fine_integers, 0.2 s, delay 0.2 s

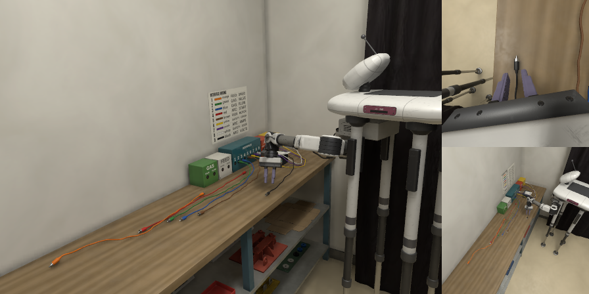R 437 387 67, -22 36 -91, 85 53 0, 26. Base. Camera -655 1452 668, 79 -56 -26, -59 -80 -7
43720,38723,6663,-13258,-24042,-2955,2556,0,0,0

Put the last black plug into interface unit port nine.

42750,41011,2778,-12292,-24489,-2731,3256,0,1,-1
